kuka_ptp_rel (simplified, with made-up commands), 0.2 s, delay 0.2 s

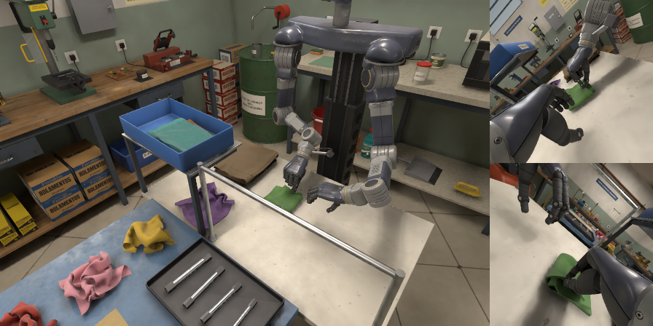R joints -15 0 -47 93 -48 -61 63, 382 85 45, 33 6 -94, 93 18 33, 0, tips 15 40 126, 16 54 126, 6 45 63, -10 42 56, -22 42 51. L joints 53 29 -36 75 72 -108 -93, 421 238 94, 1 -31 -95, -3 95 -31, 50, tips 15 -14 124, 21 -79 125, 4 -79 125, -13 -80 122, -28 -82 109. Torso joints 627. Base. Camera 1137 610 845, -55 -59 -58, -71 70 -5

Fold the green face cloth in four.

R: PTP_REL {A1 1.48, A2 -2.33, A3 2.08, A4 1.39, A5 1.25, A6 4.31, A7 -4.10}
R: GRIP(0.1)
